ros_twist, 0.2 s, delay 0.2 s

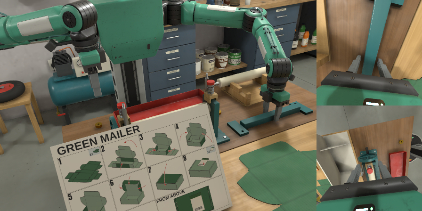R 642 -264 1082, 0 0 -100, -100 0 0, 54. L 673 406 801, 0 0 -100, 100 1 0, 52. Base. Camera 1369 -317 1420, -82 28 -51, 36 93 -8

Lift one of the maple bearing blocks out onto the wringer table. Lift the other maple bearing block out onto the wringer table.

right_twist: {linear: {x: 0.000, y: 0.000, z: 0.000}, angular: {x: 0.00, y: 0.00, z: 0.00}}
right_gripper: {position: 0.054}
left_twist: {linear: {x: 0.000, y: -0.005, z: 0.223}, angular: {x: 0.00, y: 0.00, z: 0.00}}
left_gripper: {position: 0.055}
cmd_vel: {linear: {x: 0.000, y: 0.000}, angular: {z: 0.00}}
